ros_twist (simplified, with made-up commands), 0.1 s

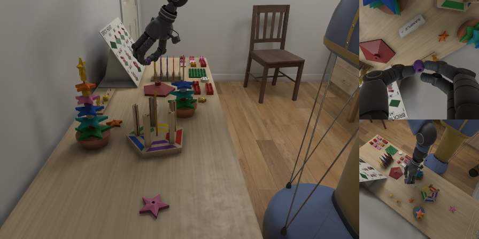R 852 -18 942, 47 -7 -88, 51 83 21, 13, tips 0 -19 159, 15 18 160, -15 14 159. Camera 651 960 1245, 6 -87 -49, -100 -7 0

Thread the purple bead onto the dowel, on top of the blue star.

twist: {linear: {x: -0.169, y: 0.038, z: 0.092}, angular: {x: 0.00, y: 0.00, z: 0.72}}
gripper: {position: 0.000}
thumb: {thumb_x: 0.000, thumb_y: 0.000, thumb_z: 0.000}
index: {index_x: 0.000, index_y: 0.000, index_z: 0.000}
middle: {middle_x: 0.000, middle_y: 0.000, middle_z: 0.000}
